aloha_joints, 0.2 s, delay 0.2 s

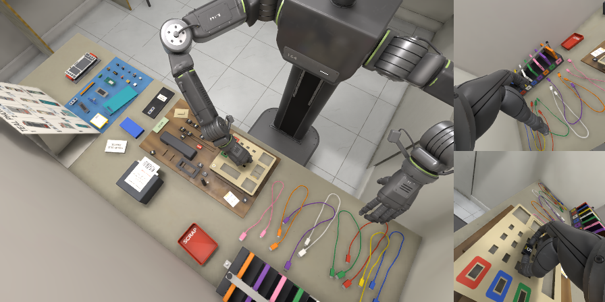R joints 90 33 -122 99 119 -28 -49, 445 -42 865, -4 1 -100, 0 100 1, 14, tips 14 20 91, 15 56 92, 5 38 54, -8 36 48, -18 34 44. L joints 135 89 -115 131 79 -77 43, 424 332 1129, 0 0 -100, -100 0 0, 81, tips 13 10 103, 18 -89 104, 3 -90 105, -11 -90 102, -24 -88 86. Torso joints 754. Base. Camera 711 111 1738, -28 -23 -93, -58 81 -3
[2.358, 1.553, -2.010, 2.285, 1.374, -1.346, 0.754, 1.00, 0.013, 0.010, 0.103, 0.018, -0.089, 0.104, 0.003, -0.090, 0.105, -0.011, -0.090, 0.102, -0.024, -0.088, 0.086, 1.563, 0.576, -2.127, 1.719, 2.074, -0.490, -0.850, 0.17, 0.014, 0.020, 0.091, 0.015, 0.056, 0.092, 0.005, 0.038, 0.054, -0.008, 0.036, 0.048, -0.018, 0.034, 0.044, 0.754, 0.000, 0.000, 0.000]

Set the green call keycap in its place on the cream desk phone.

[2.359, 1.553, -2.010, 2.285, 1.374, -1.346, 0.754, 1.00, 0.013, 0.010, 0.103, 0.018, -0.089, 0.104, 0.003, -0.090, 0.105, -0.011, -0.090, 0.102, -0.024, -0.088, 0.086, 1.575, 0.580, -2.127, 1.729, 2.073, -0.494, -0.841, 0.19, 0.014, 0.019, 0.091, 0.014, 0.059, 0.092, 0.005, 0.038, 0.059, -0.008, 0.035, 0.051, -0.018, 0.033, 0.047, 0.754, 0.000, 0.000, 0.000]
